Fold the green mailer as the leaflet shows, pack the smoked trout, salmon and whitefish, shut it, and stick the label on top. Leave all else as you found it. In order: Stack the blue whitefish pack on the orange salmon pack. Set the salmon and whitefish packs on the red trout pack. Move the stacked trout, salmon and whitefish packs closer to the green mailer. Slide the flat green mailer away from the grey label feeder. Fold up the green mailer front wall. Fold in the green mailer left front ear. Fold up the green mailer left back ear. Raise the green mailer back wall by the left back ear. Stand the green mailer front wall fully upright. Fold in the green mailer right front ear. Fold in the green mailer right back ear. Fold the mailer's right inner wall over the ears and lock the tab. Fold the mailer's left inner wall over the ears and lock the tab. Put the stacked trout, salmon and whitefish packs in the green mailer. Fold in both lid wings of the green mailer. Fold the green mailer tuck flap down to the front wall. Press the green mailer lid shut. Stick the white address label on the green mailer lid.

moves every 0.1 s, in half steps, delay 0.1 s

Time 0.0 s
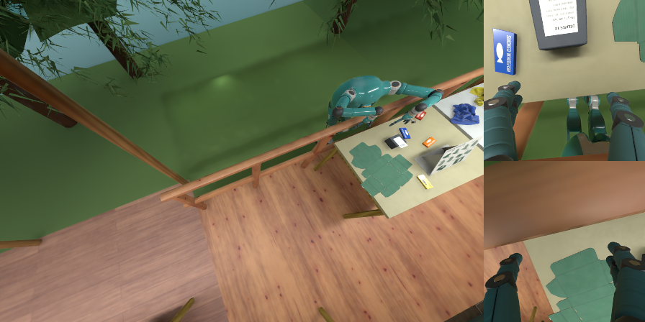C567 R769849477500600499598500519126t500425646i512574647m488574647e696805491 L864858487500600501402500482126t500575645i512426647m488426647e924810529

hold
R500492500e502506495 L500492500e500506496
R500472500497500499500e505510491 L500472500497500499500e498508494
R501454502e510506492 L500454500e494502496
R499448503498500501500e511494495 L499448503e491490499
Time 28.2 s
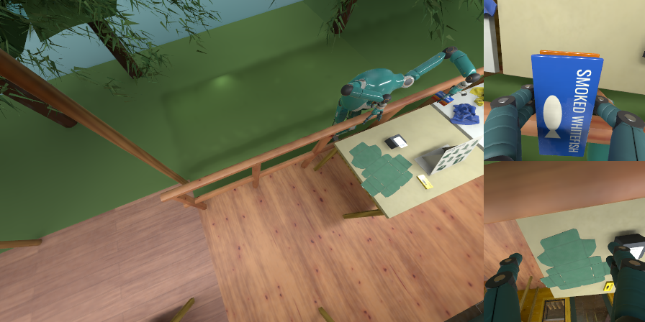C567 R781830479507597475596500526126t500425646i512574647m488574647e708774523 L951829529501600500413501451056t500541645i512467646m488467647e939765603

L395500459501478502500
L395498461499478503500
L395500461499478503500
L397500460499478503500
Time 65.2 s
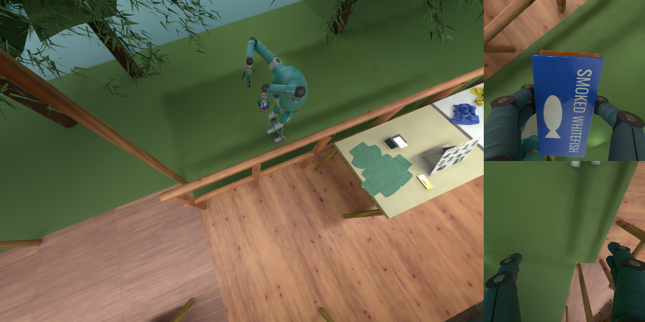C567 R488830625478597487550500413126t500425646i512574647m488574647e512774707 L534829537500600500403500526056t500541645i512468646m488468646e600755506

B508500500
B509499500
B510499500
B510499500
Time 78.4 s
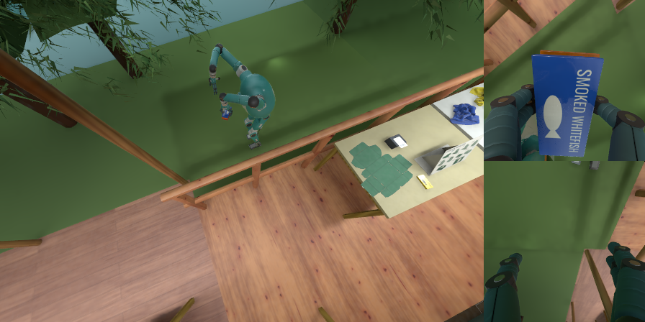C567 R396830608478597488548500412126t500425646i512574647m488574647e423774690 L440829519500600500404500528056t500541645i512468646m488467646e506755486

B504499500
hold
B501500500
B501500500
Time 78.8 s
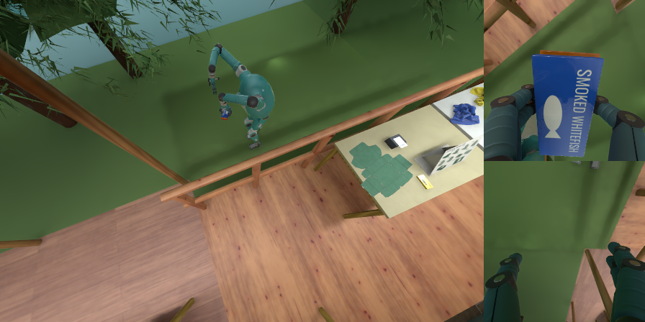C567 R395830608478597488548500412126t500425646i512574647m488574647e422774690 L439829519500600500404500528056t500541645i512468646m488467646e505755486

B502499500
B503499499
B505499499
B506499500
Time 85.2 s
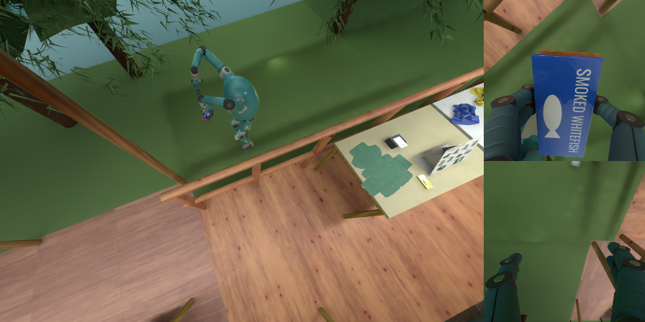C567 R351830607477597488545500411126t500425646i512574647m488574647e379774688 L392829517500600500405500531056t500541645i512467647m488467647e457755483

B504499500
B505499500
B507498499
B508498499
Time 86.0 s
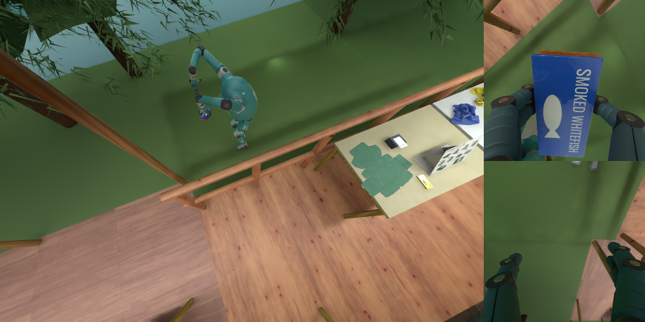C567 R345829607477597488545500411126t500425646i512574647m488574647e373774688 L386829517500600500405500531056t500541645i512467647m488467647e451755483

B510498499
B510497499
B510497499
B509498499
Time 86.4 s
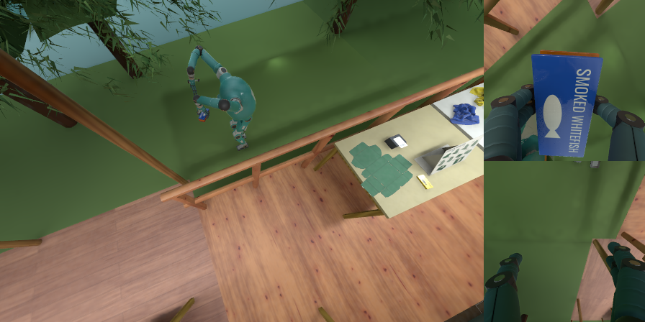C567 R340830608477597488545500411126t500425646i512574647m488574647e369774688 L381829517500600500405500531056t500541645i512467647m488467647e446755482

B508498500
B508498500
B507499499
B505499499
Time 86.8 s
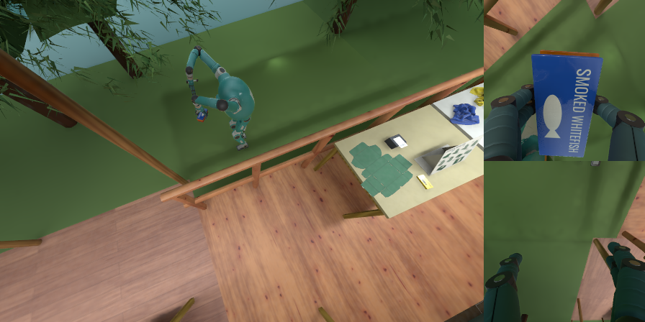C567 R337830607477597488545500411126t500425646i512574647m488574647e366774688 L377829517500600500405500531056t500541645i512467647m488467647e442755482

B504499500
hold
B501500500
B501500500
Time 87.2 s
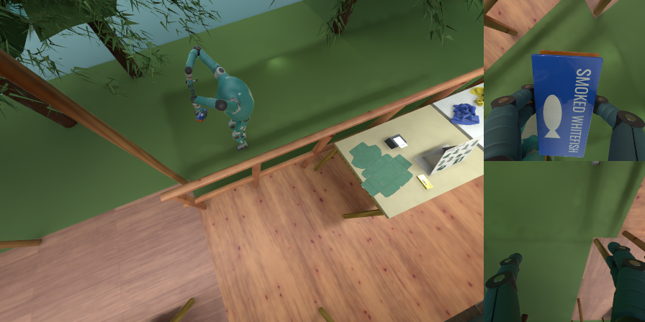C567 R336830607477597488545500411126t500425646i512574647m488574647e365774688 L376829516500600500405500531056t500541645i512467647m488467647e441755482

B502499500
B504499499
B505499499
B506499500
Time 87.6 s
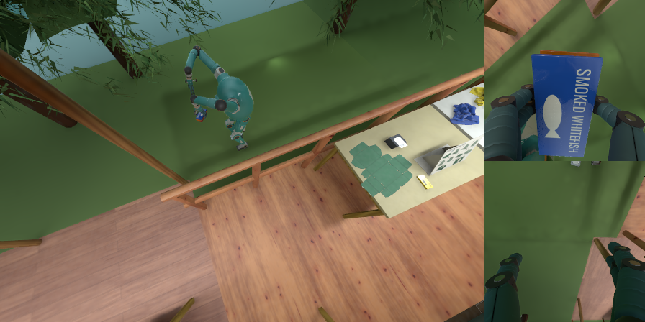C567 R334830608477597488545500410126t500425646i512574647m488574647e363774688 L375829517500600500405500532056t500541645i512467647m488467647e439755482

B507498500
B508498499
B509498499
B510498499
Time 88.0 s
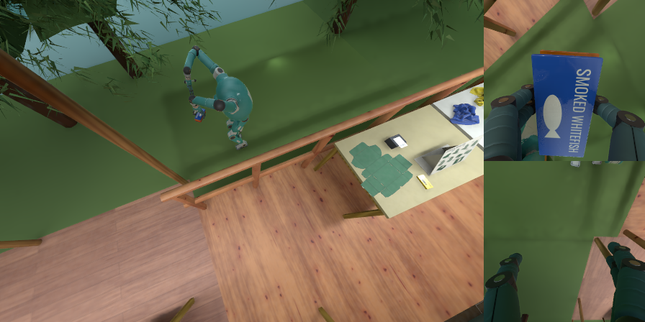C567 R330830607477597488544500410126t500425646i512574647m488574647e360774688 L371829516500600500405500532056t500541645i512467647m488467647e436755482

B510498499
B510497499
B510497500
B510498500
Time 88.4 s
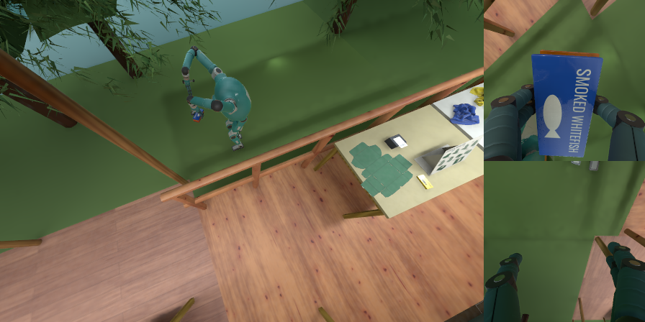C567 R326830607477597488544500410126t500425646i512574647m488574647e356774688 L366829516500600500405500532056t500541645i512467647m488467647e431755482

B509498499
B509498499
B508498499
B506499500
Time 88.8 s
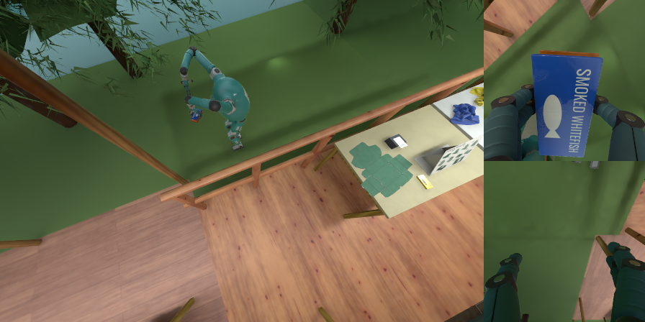C567 R322830607477597489544500410126t500425646i512574647m488574647e352774688 L362829516500600500405500532056t500541645i512467647m488467647e427755481

B505499500
B504499500
hold
hold
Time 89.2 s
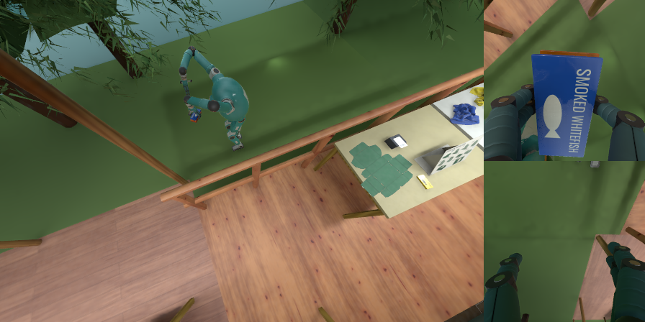C567 R321830607477597489544500410126t500425646i512574647m488574647e350774688 L361829516500600500405500532056t500541645i512467647m488467647e425755481

hold
B501500500
hold
B502500500
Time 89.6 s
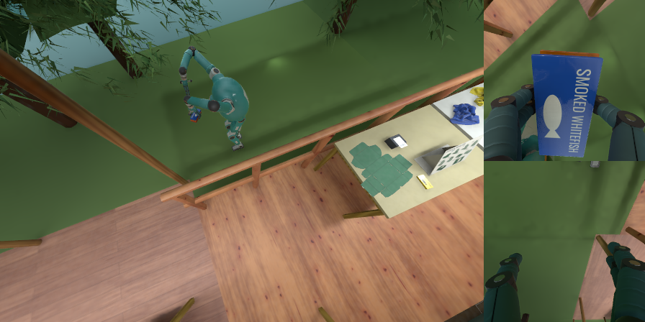C567 R320830607477597489544500410126t500425646i512574647m488574647e350774688 L360829516500600500405500532056t500541645i512467647m488467647e425755481

B502499500
B502499499
B503499499
B503499500
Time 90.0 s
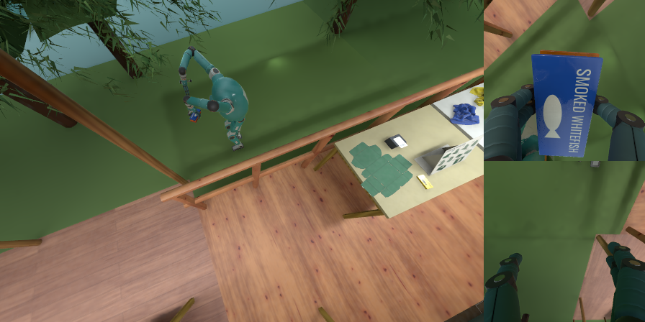C567 R320829608477597489544500410126t500425646i512574647m488574647e349774688 L359829516500600500405500532056t500541645i512467647m488467647e424755481

B504499500
B504499500
B504499500
B505499500
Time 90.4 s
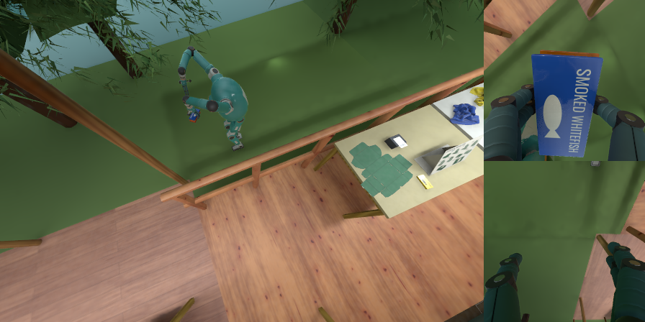C567 R318830607477597489544500410126t500425646i512574647m488574647e347774688 L358829516500600500405500532056t500541645i512467647m488467647e422755481

B505499499
B506499499
B506499499
B506499500
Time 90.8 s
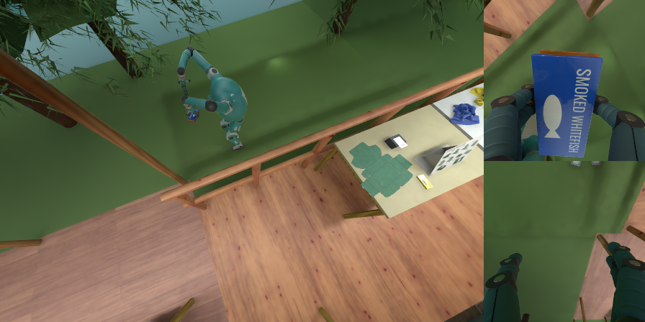C567 R315830607477597489544500410126t500425646i512574647m488574647e345774688 L355829516500600500405500533056t500541645i512467647m488467647e419755481

B507498500
B507498500
B508498499
B508498499
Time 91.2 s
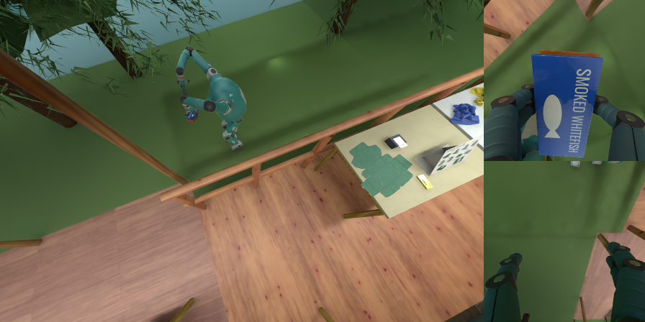C567 R312830608477597489544500410126t500425646i512574647m488574647e342774688 L351829516500600500405500533056t500541645i512467647m488467647e416755481

B508498499
B509498500
B509498500
B509498499
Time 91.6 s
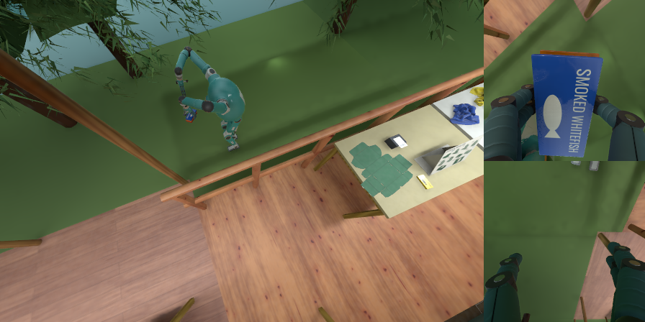C567 R308830607477597489544500410126t500425646i512574647m488574647e339774688 L347829516500600500406500533056t500541645i512467647m488467647e412755481

B510498499
B510498499
B511497499
B511497499
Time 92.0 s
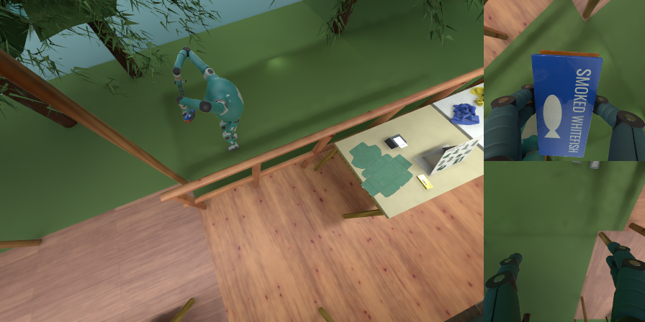C567 R304830608477597489543500410126t500425646i512574647m488574647e334774688 L343829516500600500406500533056t500541645i512467647m488467647e407755481

B511497499
B511498499
B512498499
B512497499
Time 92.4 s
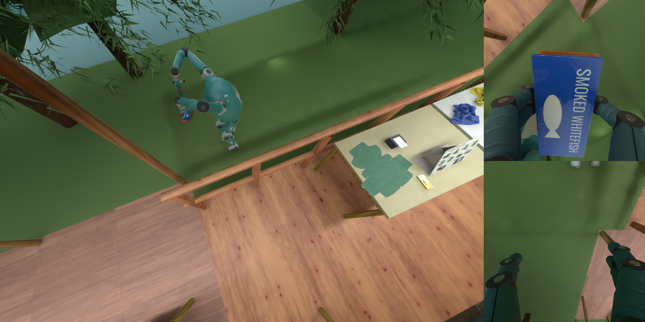C567 R299829608477597489543500410126t500425646i512574647m488574647e330774688 L338829516500600500406500533056t500541645i512467647m488467647e402755480

B512497499
B513497499
B513497499
B513497499
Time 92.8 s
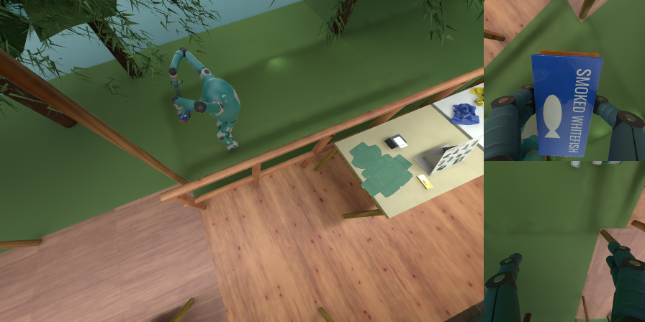C567 R294830608477597489543500410126t500425646i512574647m488574647e324774688 L332829516500600500406500534056t500541645i512467647m488467647e396755480

B514497499
B514496499
B514496499
B514497499
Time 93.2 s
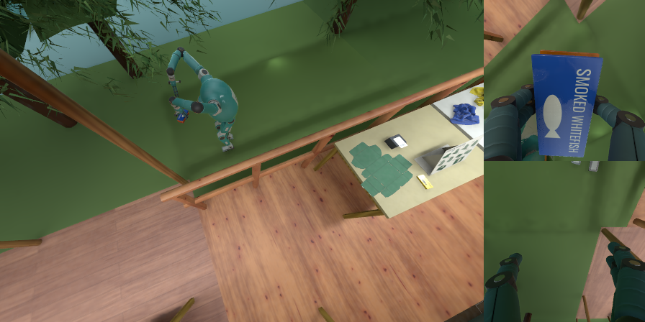C567 R287830608477597489542500409126t500425646i512574647m488574647e319774688 L325829516500600500406500534056t500541645i512467647m488467647e390755480

B515497499
B515497499
B515496499
B515496499
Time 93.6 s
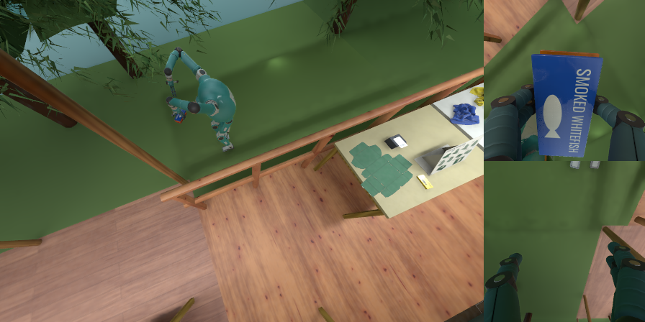C567 R280830608477597489542500409126t500425646i512574647m488574647e312774688 L318829516500600500406500534056t500541645i512467647m488467647e383755480

B515496499
B516497499
B516497499
B516496499
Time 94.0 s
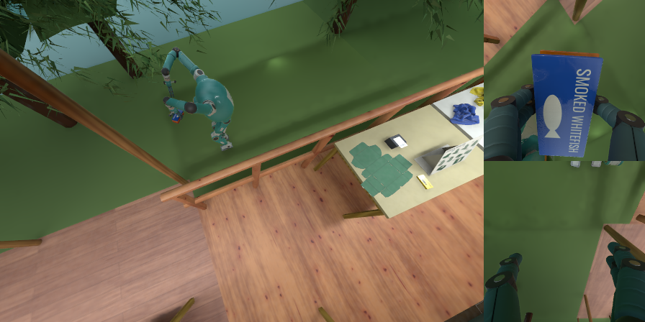C567 R274830608477597489542500409126t500425646i512574647m488574647e306774688 L312829516500600500406500534056t500541645i512467647m488467647e376755480

B516496499
B517496498
B517496498
B517496499
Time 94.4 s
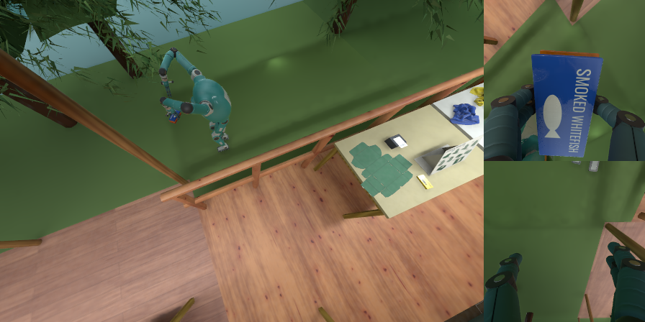C567 R267829609477597489541500409126t500425646i512574647m488574647e299774688 L304829516500600500406500535056t500541645i512467647m488467647e368755479

B517496499
B517496499
B517496499
B517496499
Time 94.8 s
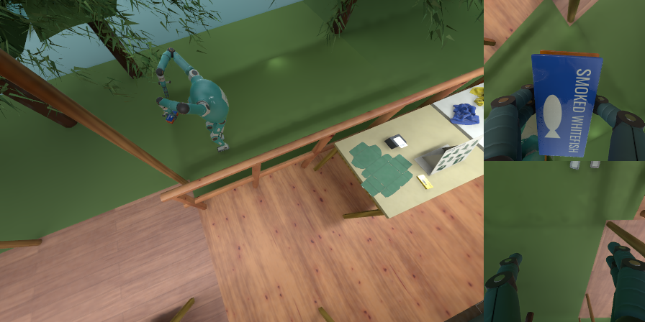C567 R259830609477597489541500409126t500425646i512574647m488574647e292774688 L296829516500600500406500535056t500541645i512467647m488467647e360755479

B517496498
B517496498
B517496499
B518496499
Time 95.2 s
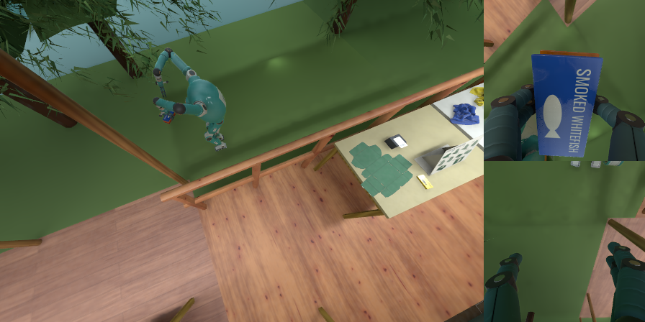C567 R251830609477597489541500409126t500425646i512574647m488574647e285774688 L288829516500600500407500536056t500541645i512467647m488467647e352755479

B518496499
B518496498
B518496499
B518495499
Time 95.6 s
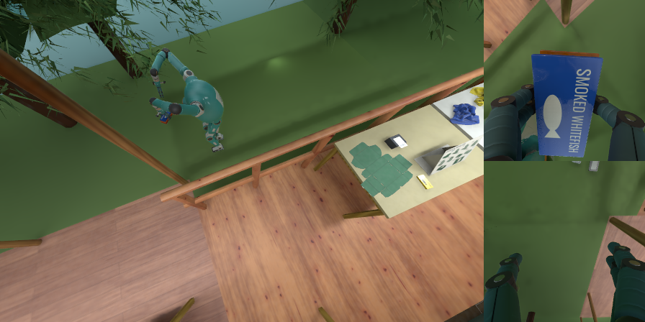C567 R244830609477597489540500409126t500425646i512574647m488574647e277774688 L280829517500600500407500536056t500541645i512467647m488467647e344755479

B517495499
B517496498
B518496498
B518496499
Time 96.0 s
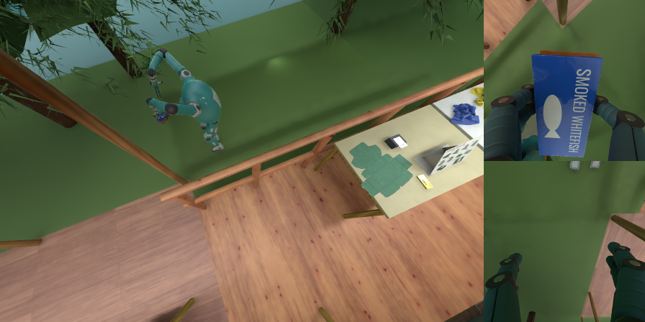C567 R237829610477597490540500408126t500425646i512574647m488574647e270774689 L272829517500600500407500536056t500541645i512467647m488467647e335755479

B518496499
B518496499
B518496498
B517496498
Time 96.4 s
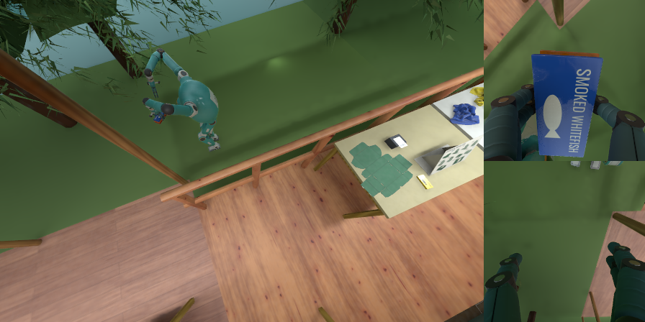C567 R228830610477597490540500408126t500425646i512574647m488574647e262774689 L263829517500600500407500537056t500541645i512467647m488467647e327755479

B517496499
B518496499
B518496499
B517496499
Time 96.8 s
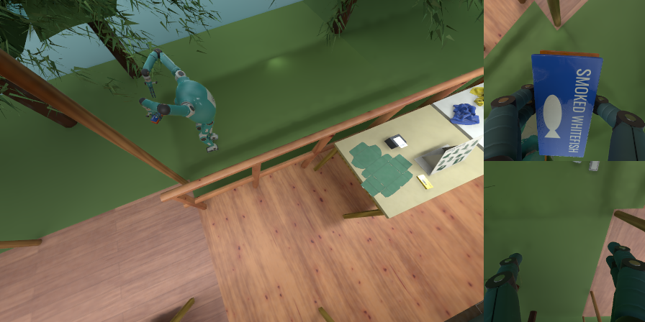C567 R221830611476597490539500408126t500425646i512574647m488574647e255774689 L256829517500600500407500537056t500541645i512467647m488467647e319755479

B517496499
B517496498
B517496498
B517496499
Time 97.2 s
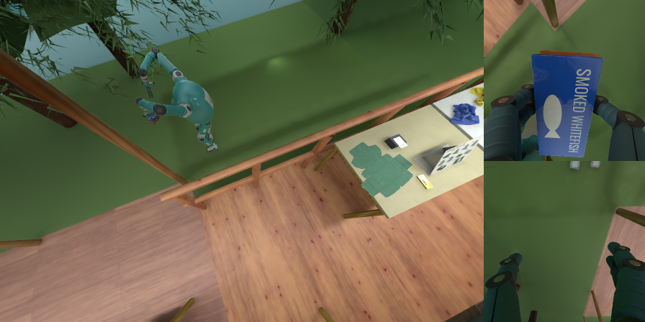C567 R214830611476597490539500408126t500425646i512574647m488574647e248774690 L248829518500600500407500538056t500541645i512467647m488467647e311755479

B517496499
B517496499
B517496499
B516496499
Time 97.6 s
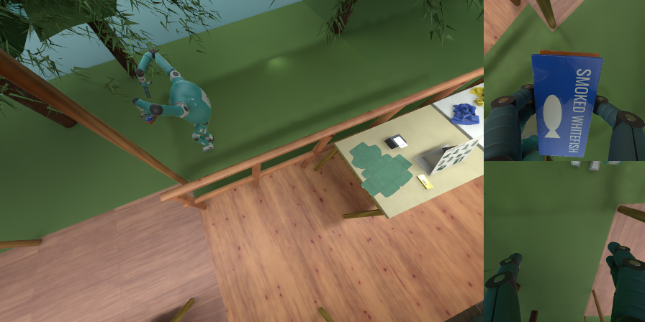C567 R206830611476597490539500408126t500425646i512574647m488574647e240774690 L241829518500600500407500538056t500541645i512467647m488467647e303755479

B516496498
B516496498
B516496499
B515496499
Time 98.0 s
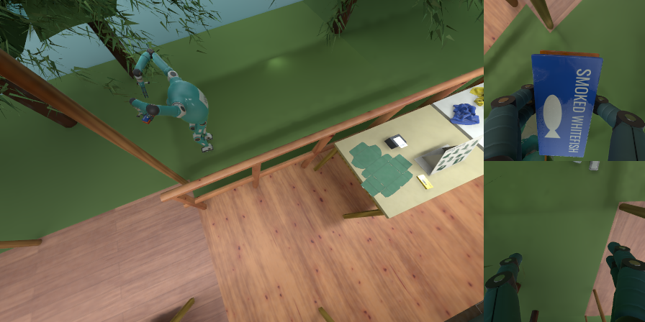C567 R199830612476597490538500408126t500425646i512574647m488574647e234774690 L233829519500600500408500538056t500541645i512467647m488467647e295755480

B515496499
B515497499
B515497499
B515497499
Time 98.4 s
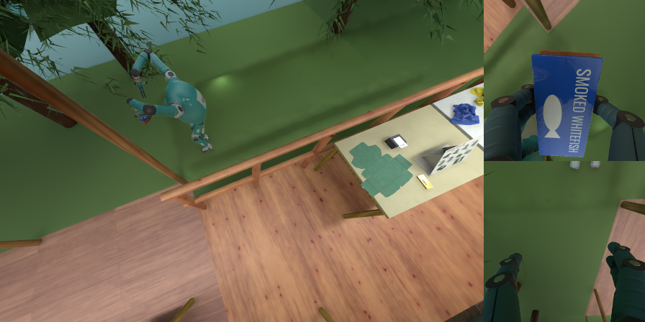C567 R192830612476597490538500407126t500425646i512574647m488574647e228774691 L226829519500600500408500538056t500541645i512467647m488467647e288755480

B515496499
B514496499
B514497499
B514497499
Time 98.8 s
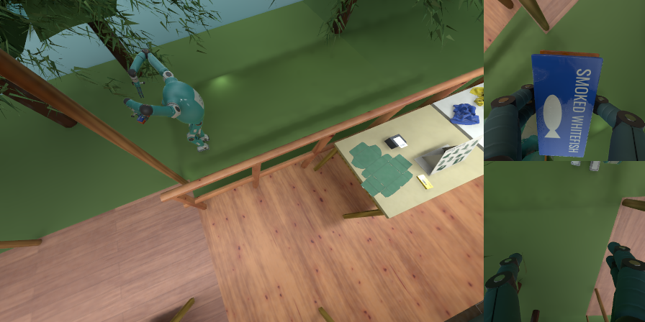C567 R186830613476597490538500407126t500425646i512574647m488574647e221774691 L219829519500600500408500539056t500541645i512467647m488467647e282755480

B514497499
B513497499
B513497499
B512497499
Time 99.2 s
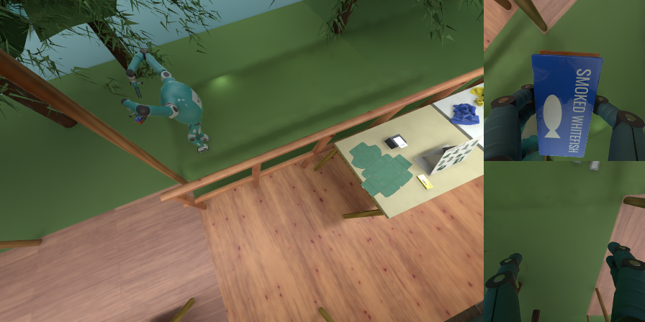C567 R181830613476597490537500407126t500425646i512574647m488574647e216774691 L214829520500600500408500539056t500541645i512467647m488467647e275755480

B512497499
B512497499
B512497499
B511497499
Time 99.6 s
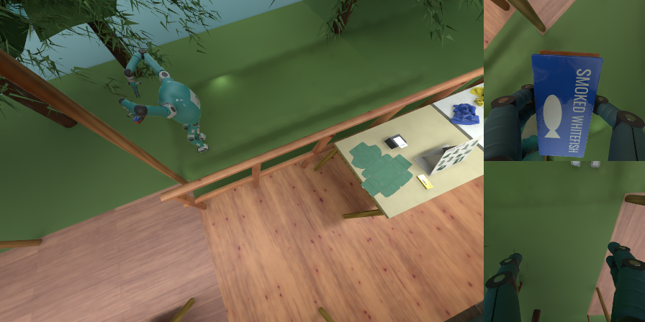C567 R175830614476597490537500407126t500425646i512574647m488574647e211774692 L208829520500600500408500539056t500541645i512467647m488467647e270755480

B511498499
B511498499
B510498499
B510497499
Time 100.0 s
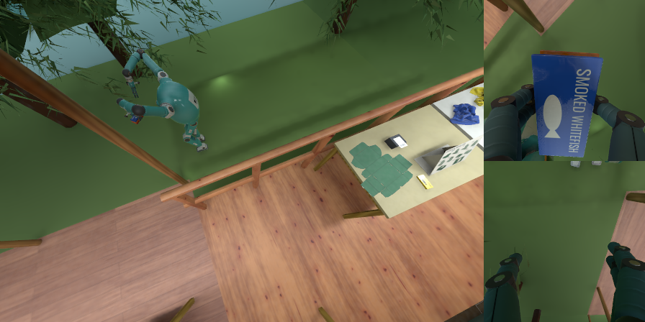C567 R171830614476597490537500407126t500425646i512574647m488574647e207774692 L203829520500600500408500540056t500541645i512467647m488467647e265755480

B510497500
B509498500
B509498499
B509498499
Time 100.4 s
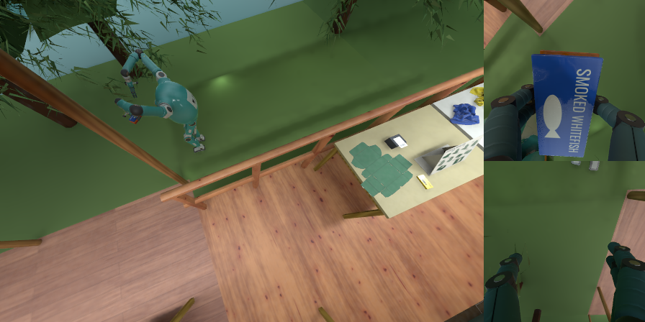C567 R166829615476597490537500407126t500425646i512574647m488574647e203774692 L199829520500600500408500540056t500541645i512467647m488467647e261755480

B508498499
B507498500
B507498500
B507499499
